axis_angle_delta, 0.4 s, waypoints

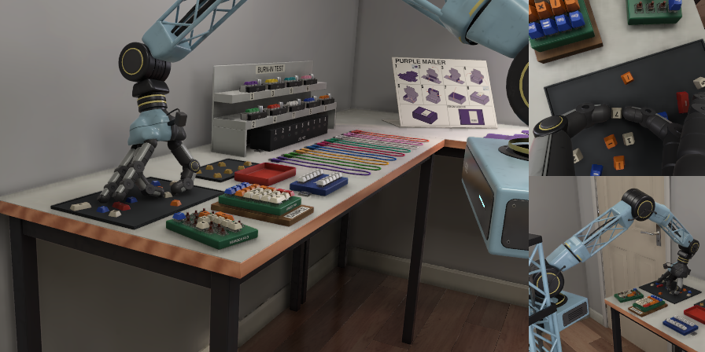R 733 -191 6, -29 24 -93, 59 81 2, 18, tips 0 -22 158, 30 123 159, 0 20 160, -30 127 155. Camera 285 900 340, 21 -95 -24, -97 -23 4

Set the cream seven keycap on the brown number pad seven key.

position: 0.1 0.1 -0.3; rotation: -0.60 0.80 -0.05 1.0; gripper: 0.9; thumb: 0.0 0.4 0.0; index: 0.0 0.2 -0.2; middle: 0.0 -0.5 0.0; ring: 0.0 -0.2 0.1
